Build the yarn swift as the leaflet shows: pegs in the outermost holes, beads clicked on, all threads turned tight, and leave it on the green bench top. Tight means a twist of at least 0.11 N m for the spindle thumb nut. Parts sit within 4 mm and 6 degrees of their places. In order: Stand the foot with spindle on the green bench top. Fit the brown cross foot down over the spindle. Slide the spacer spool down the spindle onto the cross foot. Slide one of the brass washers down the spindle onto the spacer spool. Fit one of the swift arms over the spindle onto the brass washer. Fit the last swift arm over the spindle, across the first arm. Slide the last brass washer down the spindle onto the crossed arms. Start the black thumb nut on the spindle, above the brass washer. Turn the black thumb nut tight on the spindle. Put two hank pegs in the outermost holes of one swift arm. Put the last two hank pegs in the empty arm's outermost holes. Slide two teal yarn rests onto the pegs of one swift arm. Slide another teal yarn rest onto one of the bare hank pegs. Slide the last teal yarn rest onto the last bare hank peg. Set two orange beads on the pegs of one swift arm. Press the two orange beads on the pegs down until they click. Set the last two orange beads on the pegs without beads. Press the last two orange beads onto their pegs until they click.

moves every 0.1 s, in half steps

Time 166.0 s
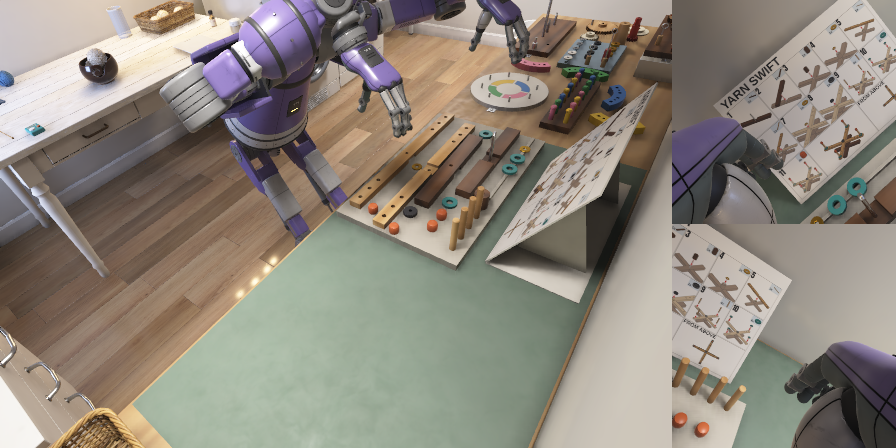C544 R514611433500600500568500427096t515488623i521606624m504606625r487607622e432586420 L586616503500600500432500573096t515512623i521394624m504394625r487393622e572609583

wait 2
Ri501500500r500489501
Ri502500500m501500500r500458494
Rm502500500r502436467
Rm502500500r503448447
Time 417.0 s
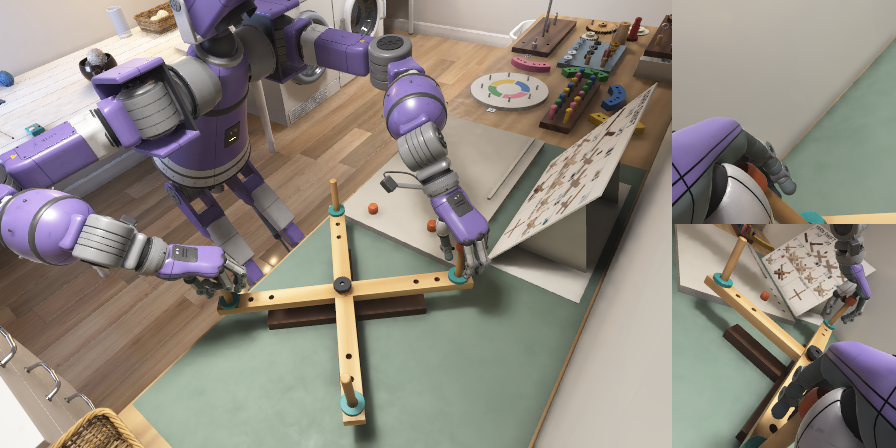C544 R433655368512599501597488522039t515520624i524573626m506574625r490540566e338606390 L543656375508599490446512584038t515480625i524427625m507427626r490460566e521603476

R500442500 L500444502e502464500
R500442500 L500442500
R500444500 L500446500
R500444500e508502492 L500444500
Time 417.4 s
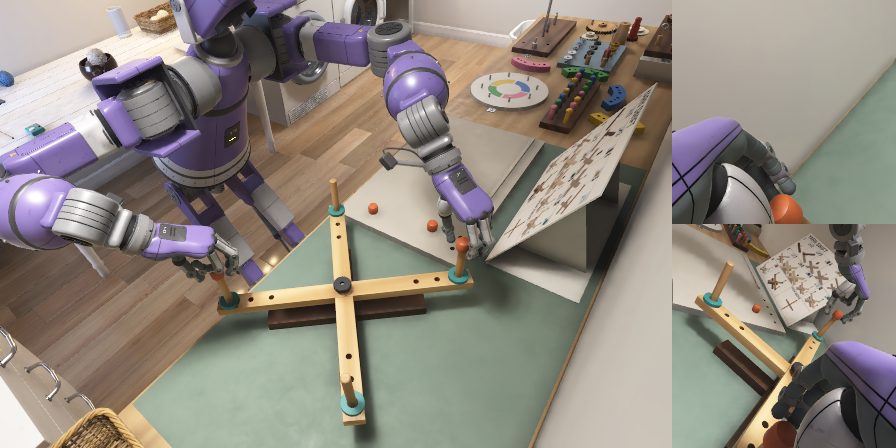C544 R433641368512599501597488522039t515520624i524573626m506574625r490540566e338605390 L543642375508599490446512584038t515480625i523426625m507427626r490460566e522596476

R516452504500504500500 L501452513502502500500
R543470510500510500500 L498468534502508500500
R572488519501514502500 L499484564501512502500
R592500526501518502500 L502500589503516503500e541496594
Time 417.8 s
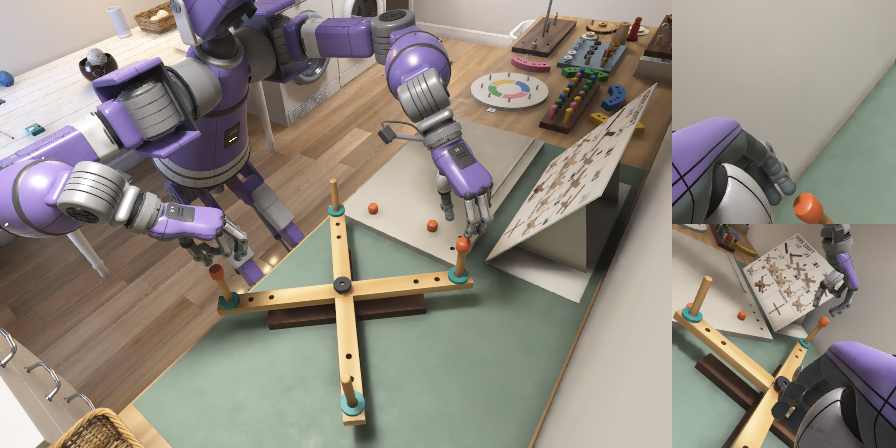C544 R441634370511599501598489516039t515520624i524573626m506574625r490540566e343603384 L543635383507599491451511586038t515480625i523426625m507427626r490460566e526593484

R602506528500522502500 L498508602505520503500e539498606
R606508529500524502500 L497512606505522503500e532504608
R604510531500524502500 L496520604505524503500e523512600
R605508535500524502500 L496530602507526506500e516520598
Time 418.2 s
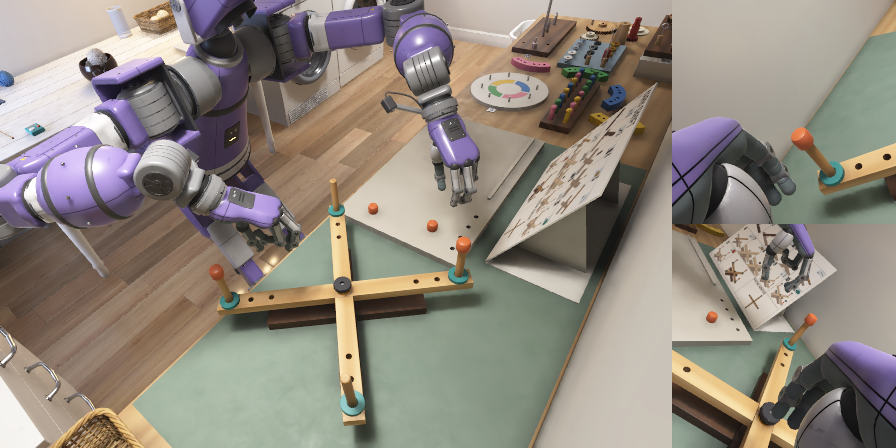C544 R463636377509600499600491499039t515520624i524573626m506574625r490540566e361598372 L542637405505600493465508593038t515480625i523426625m507427626r490460566e533594507

R599508542500524502500e611470458 L499550590507528506500e509528584
R595510551500526502500e618468469 L498570576507528504500e503532564
R586510562500526502500e622472478 L499588555508524502500e500538541
R577510574501526502500e626478489 L498596533506522501500e499542522
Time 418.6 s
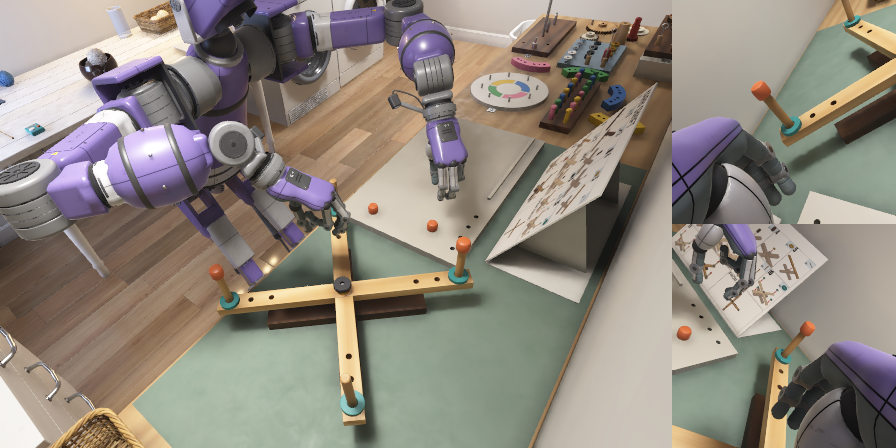C544 R484638388506600498598494481039t515520624i524573626m506574625r490540566e387591364 L542651422502600498484503599038t515480625i523426625m507427626r490460566e534600521

R566508584502526500500e628480499 L498592516505520503500e499538506
R554508593502526500500e629482512 L501576506503514503500
R544508601501526502500e630482523 L501550502502510500500
R535508603501524502500e629482537 L500522500
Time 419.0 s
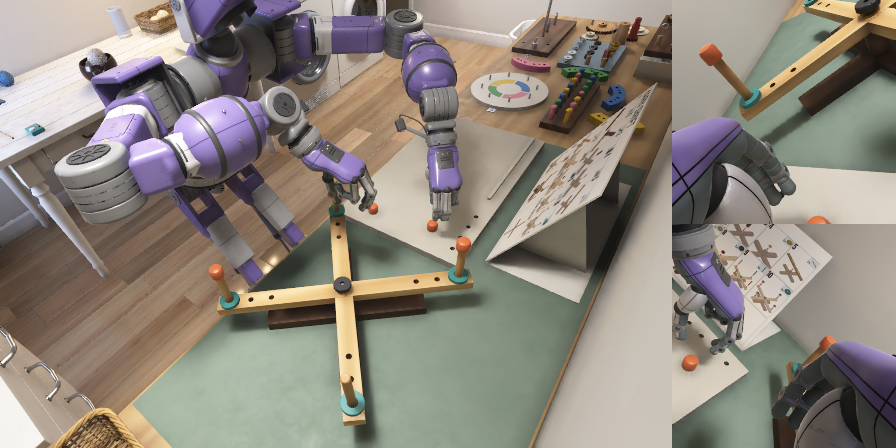C544 R495639405504600498593495465039t515520624i524573626m506574625r490540566e415587366 L542666424500600500494500600038t515480625i523426625m507427626r490460566e533607521

R528510605501524502500e630486551
R526516605501526502500e624492558
R526530599501530502500e621504570
R524550588501530502500e611518576
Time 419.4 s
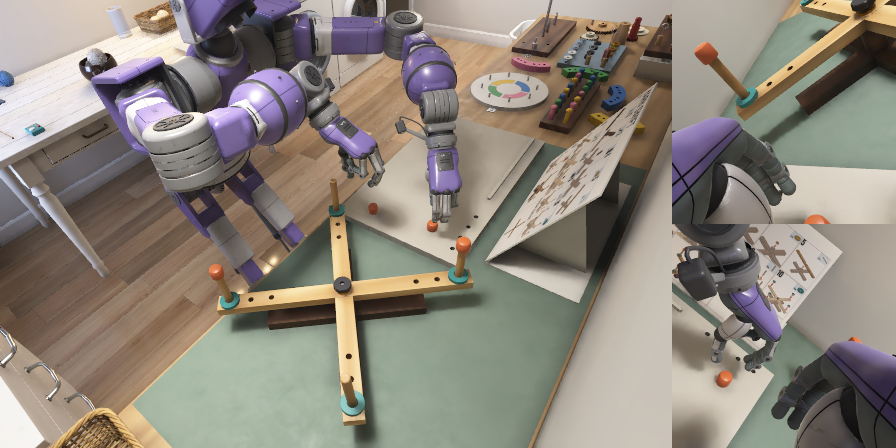C544 R502643429502600498583498445039t515520624i524573626m506574625r490540566e442586379 L542667424500600500496500600038t515480625i523426625m507427626r490460566e533607521

R518570570504528501500
R511586548504526501500
R508588529502522500500
R503576513502516500500e525546526
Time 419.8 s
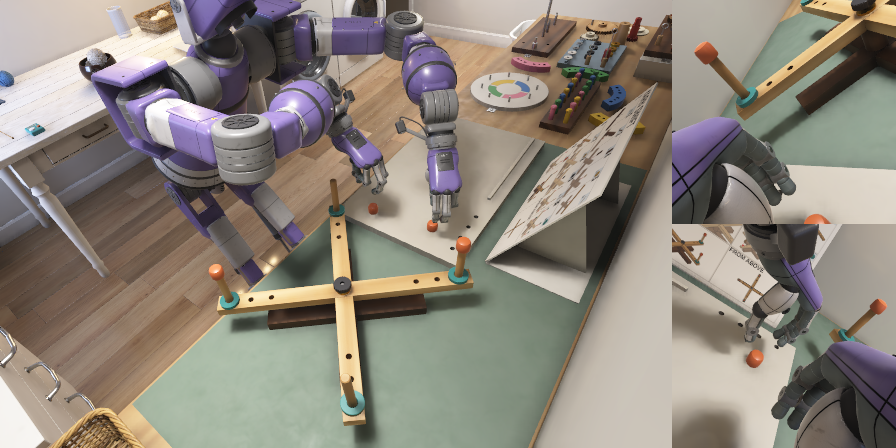C544 R505660441500600500571500430039t515520624i524573626m506574625r490540566e457597391 L542668424500600500496500600038t515480625i523426625m507427626r490460566e533608521

R501552504502510500500
R500520500500504500500
hold
hold
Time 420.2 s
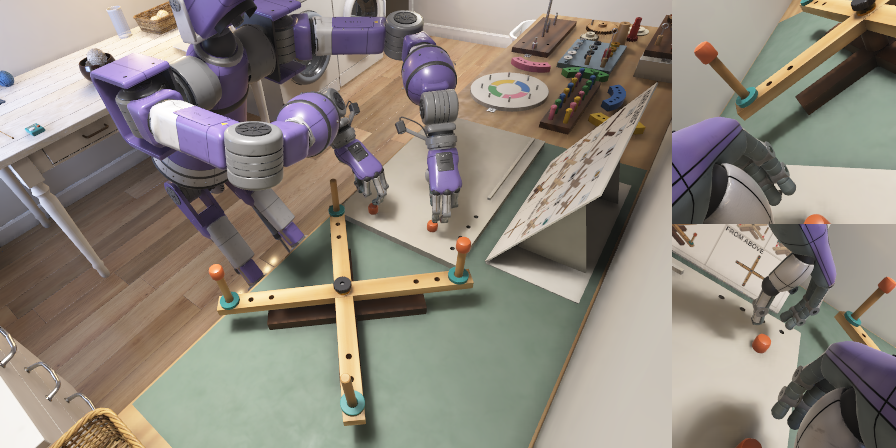C544 R505667442500600500568500426039t515520624i524573626m506574625r490540566e458600393 L542668424500600500496500600038t515480625i523426625m507427626r490460566e533607521

hold
R505516503 L494516501
R509532506 L490530500
R509540506 L492538500
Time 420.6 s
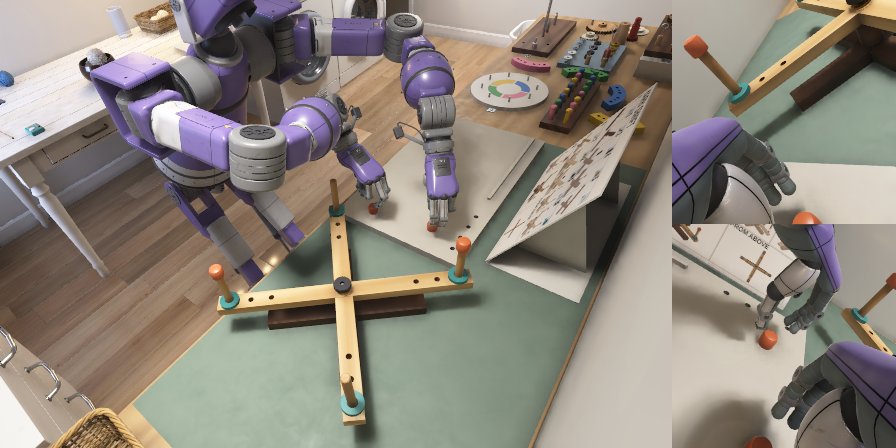C544 R506671442500600500568500426039t515520624i524573626m506574625r490540566e459603394 L540672424500600500496500600038t515480625i523426625m507427626r490460566e533609521

R505540503 L496538499
R501534502 L498534500
R500520502 L500520500
R500510500 L500510500
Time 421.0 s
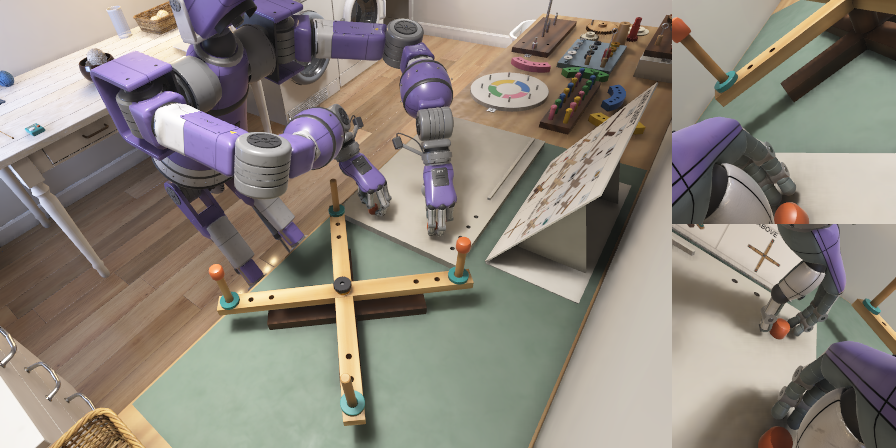C544 R506677443500600500568500426039t515520624i524573626m506574625r490540566e460607395 L540678424500600500496500600038t515480625i523426625m507427626r490460566e533612520

hold
hold
Rt500503500i500497500m500497500 Lt500495500i500503500m500504500
Rt500509500i500491500m500492500 Lt500490500i500509500m500509500
Rt500512500i500487500m500488500 Lt500488500i500512500m500513500
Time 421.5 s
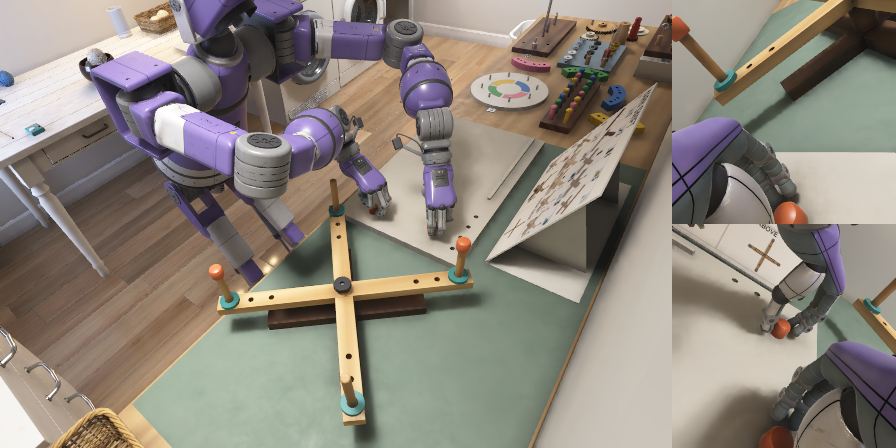C544 R506678443500600500568500426036t515521625i524572626m506572625r490540566e460608395 L540678424500600500496500600034t515478625i523428625m506428626r490460566e533612520

Rt500502500i500498500m500499500 Lt500496499i500502500m500502499
Rt500507498i499496499m500497499r500500499 Lt500491498i500503499m500504498r500500498
Rt501512497i499495498m500495498r500500497 Lt501487496i500504498m499505497r500500497
Rt501516496i499492498m500491498
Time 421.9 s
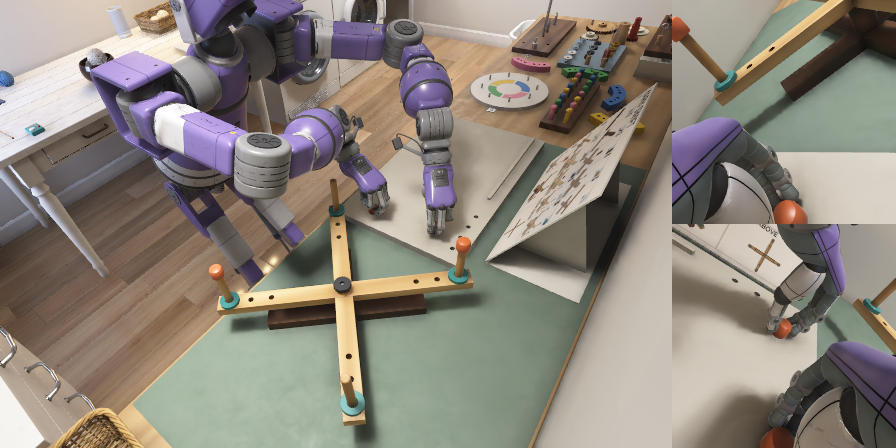C544 R507677443500600500568500426021t515530624i524564625m506566625r490540566e460608395 L540678424500600500496500600020t515469624i523435625m507435625r490460565e533612520

Rt501511497i499494498m500494498r500500497 Li499505499m500507498r500500497
Rm500494498r500500497 Li499505499r500500497
hold
Rt501511497m500494498r500500497 Lr500500497
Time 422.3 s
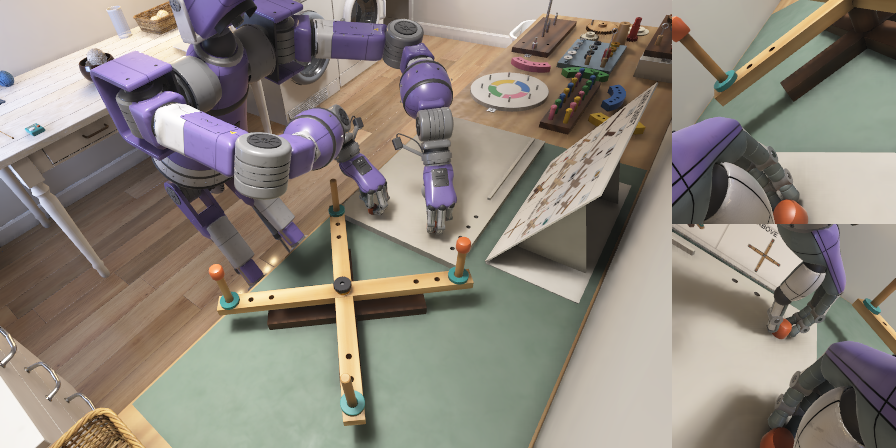C544 R507677443500600500568500426018t515531624i523563625m506565625r490540562e460608395 L540678424500600500496500600018t515468624i524436625m507436625r490460561e533612520

R500496500t501512497r500500497
R500478500m500493498e502482500
R499458494i499494499r500501497e497468493 Lr500499497
R496448466t501512496m500493497e478462470
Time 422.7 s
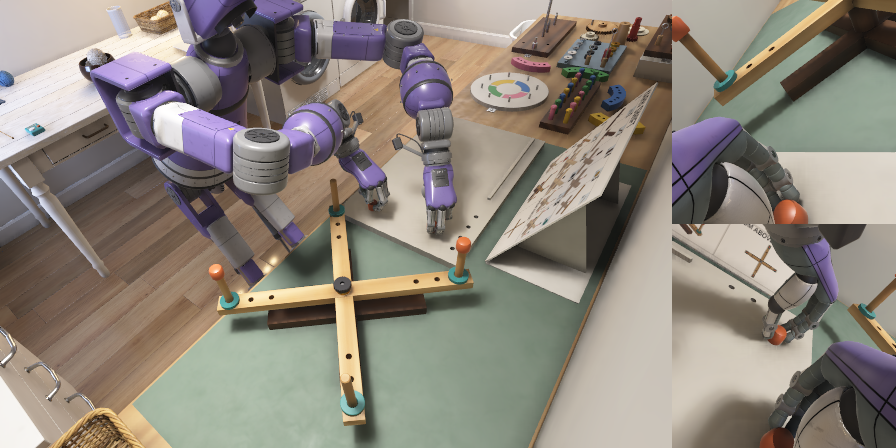C544 R507673442500600500568500426017t515531624i523563625m506565625r490541558e459604395 L540678424500600500496500600018t515468624i524436625m507436625r490459558e533612520

R491448434e457462449 L500496500
R488456411r500501499e439462436 L496484499r500499499
R487464400500500502500e429466434 L490468500500504500500
R487466398e424472439 L467452502500512500500
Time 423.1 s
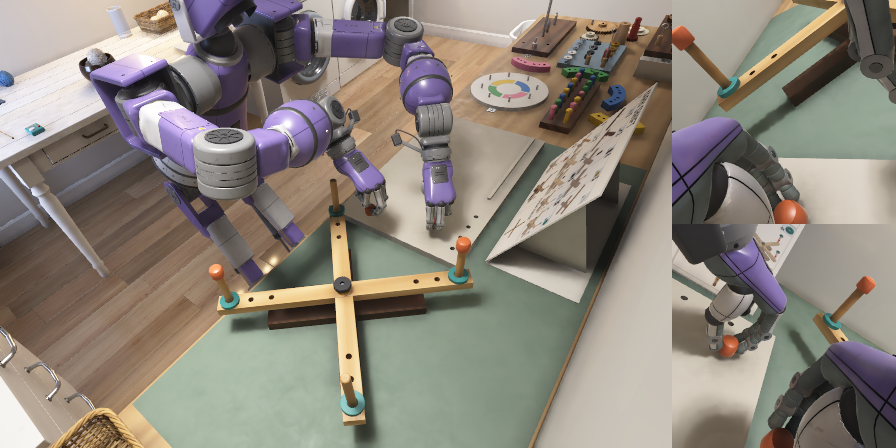C544 R504663425500600500568500426017t515531624i523562625m506564625r490542556e447596382 L539674424500600500497500600018t515468624i524436625m507436625r490458556e533611520

R489466401e421476444 L441444505500520500500
R489464399498500500500e421476452 L429436504500526500500
R487468398e421482459 L425438505501528502500t501488496i499506498m499507497r500499500
R488466396e420480465 L425434503501528502500
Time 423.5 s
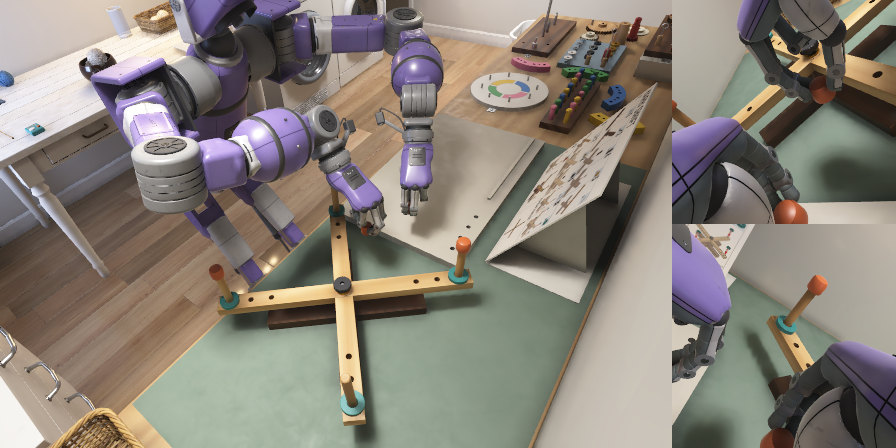C544 R502657405500600499568500427017t515531624i523562625m506564625r490542556e430591371 L527663425501600500512500599018t515468624i524436625m507436625r490458556e534605522

R487466398 L425434505502528500500
R488466396 L423432504500530500500m500506498
R487468398 L423438504502530500500
R488466396e443490489 L423434502501528502500e502486484
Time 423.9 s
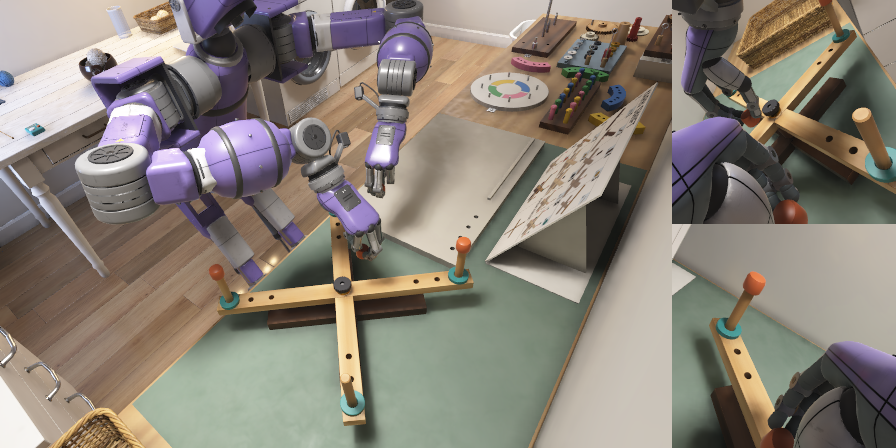C544 R499648381500600499568500427017t515531624i523562625m506564625r490542556e415589366 L509647426501600501535499594017t515468624i524436625m506436625r490457556e534600520

R488466396e448488492 L423434502501528502500e500468475
R488466396498500500500 L423434504502528500500e497458469
R488466396 L427436503500528500500e495458468
R488464396 L437448504500524502500t500490497i499505499e496470474
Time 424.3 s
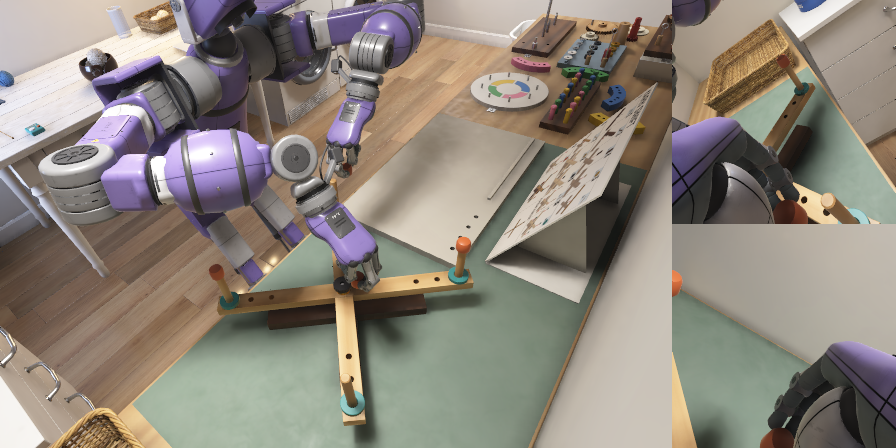C544 R497641358500600499568500427017t515531624i523562625m506564625r490542556e405587365 L492633427501600501554499584017t515468624i524436625m506436625r490457556e533592514

R487468400 L458464502500516502500t500492498i499504499m500505499e495484476
R488464396 L477478501502508500500
R489466399
R488466396498500501500 L500500500
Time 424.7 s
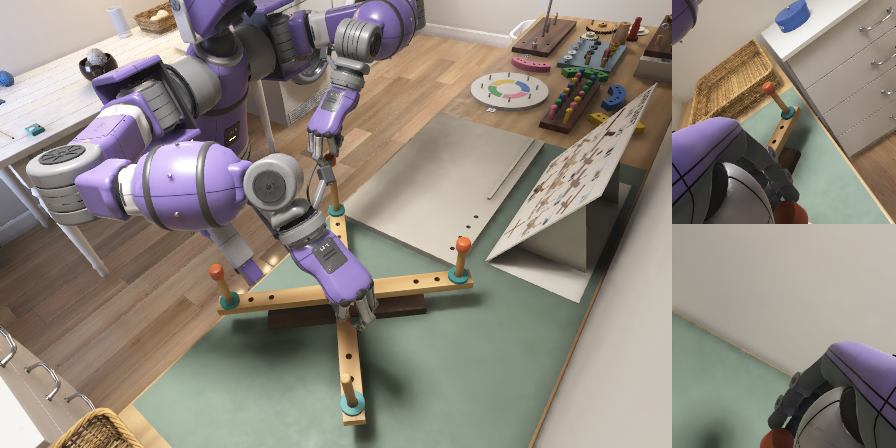C544 R494634336500600499568500427017t515531624i523562625m506564625r490542556e402587365 L486628427501600501560498580018t515469624i524436625m506436625r490457556e533589510

R489468401 L502502500500500502500
R491472418
R493480441
R496488466
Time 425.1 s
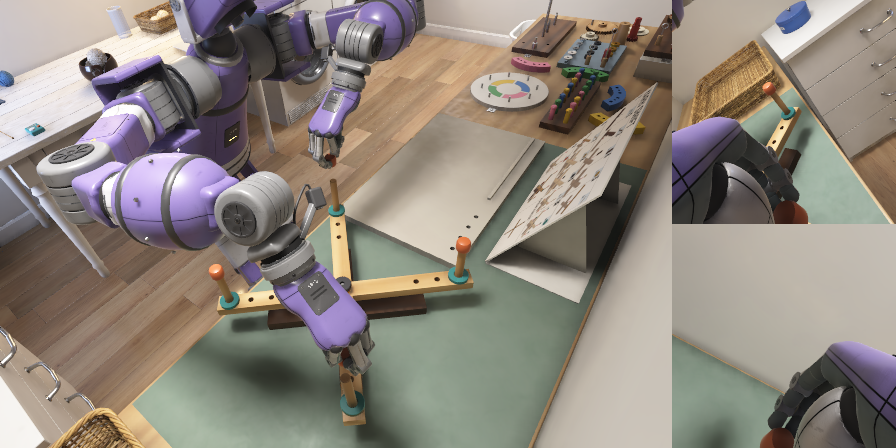C544 R492628318499600499568500427017t515531624i523562625m506564625r490542556e406587365 L486628427500600501560499580018t515469624i524436625m506436625r490457556e533590511

Rt500512496r500501500
hold
hold
R498516500501502496500 L499514504496500499500
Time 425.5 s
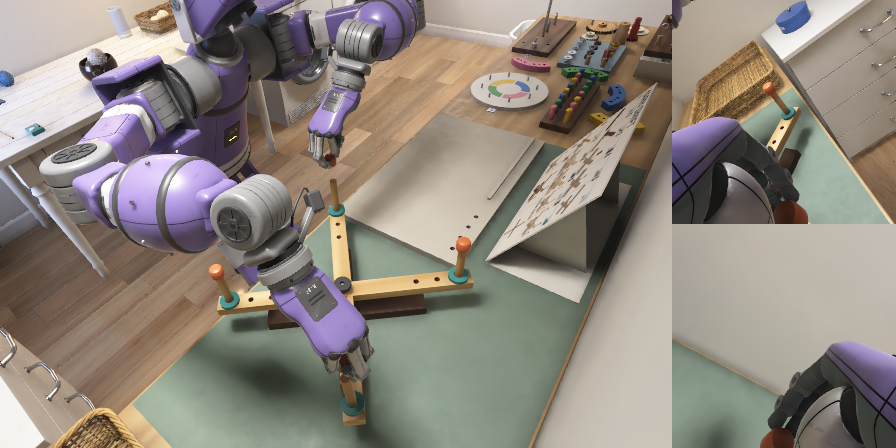C544 R492627316499600498568499427017t515531624i523562625m506564625r490543556e407587365 L486628427500600501560499580018t515469624i524436625m506436625r490457556e533590511

R496532501501500494500 L499530506494500499500
R495538503501500494500 L498536508492500498500
R498534501502500492500e486510497 L499534506494500499500
R498530501 L501530504496500499500
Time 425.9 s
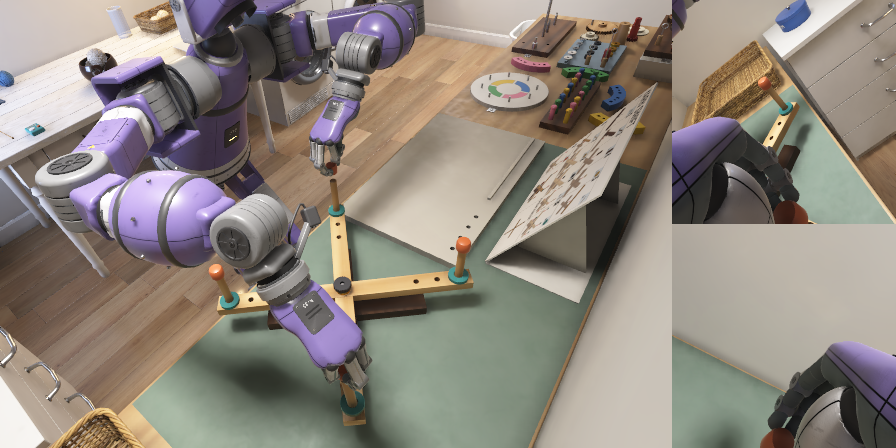C544 R491634317504600500568497426017t515531624i523562625m506564625r490543556e403590364 L486635428501600497560502580018t515469624i524436625m506436625r490457556e533594514

R498526500 L500528502
R500522500 L500522500
R502518500 L500518498
R502514500 L500512498e500500500
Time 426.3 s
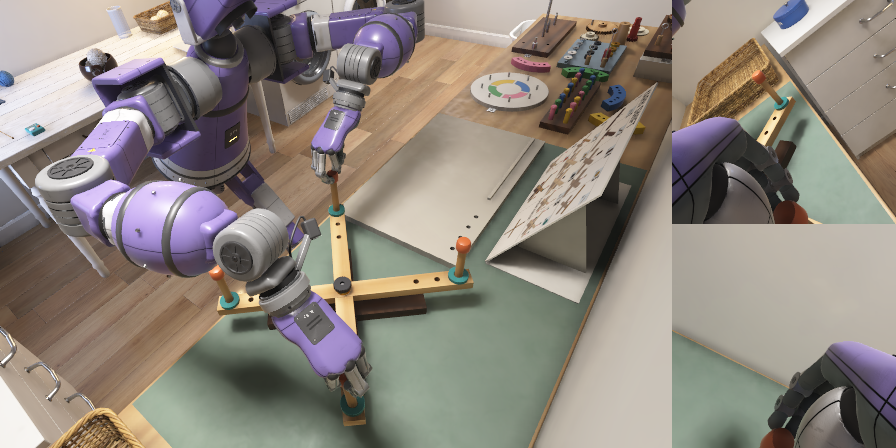C544 R491639317505600500568497426017t515531624i523562625m506564625r490543556e402592364 L486639428501600496560503580018t515469624i524436625m506436625r490457556e534597515

R500510500 L500510498
hold
R500502500
L500500500
